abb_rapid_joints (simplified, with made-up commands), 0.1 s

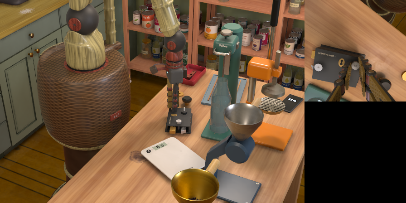R joints -22 2 45 113 -1 19 -30, 389 145 57, 1 0 -100, -80 60 -1, 18. Torso joints 262. Camera 1482 -1096 1116, -59 61 -53, 72 70 -1
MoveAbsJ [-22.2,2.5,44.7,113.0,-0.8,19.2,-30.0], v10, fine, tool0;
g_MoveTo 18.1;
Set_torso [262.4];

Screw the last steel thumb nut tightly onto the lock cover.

MoveAbsJ [-22.4,2.4,45.0,113.0,-1.1,18.9,-15.3], v20, fine, tool0;
g_MoveTo 12.4;
